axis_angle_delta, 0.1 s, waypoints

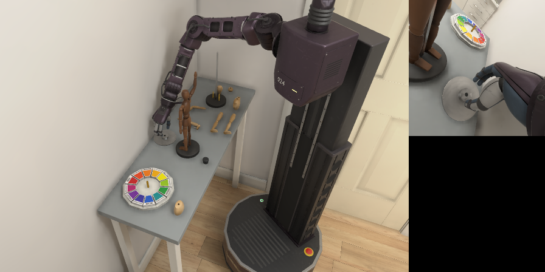R 382 -413 47, 1 -3 -100, 91 42 0, 42, tips 12 12 105, 20 67 105, 5 67 105, -8 34 55, -18 33 50. Base. Camera 814 590 1042, -39 -61 -69, -84 54 0

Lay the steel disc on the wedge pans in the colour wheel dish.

position: -0.1 -0.2 -2.3; gripper: 4.1; thumb: 0.0 0.2 0.0; index: 0.0 -0.2 0.0; middle: 0.0 -0.2 0.0; ring: 0.0 0.0 0.0; little: 0.0 0.0 0.0
base: 0.0 0.0 0.0
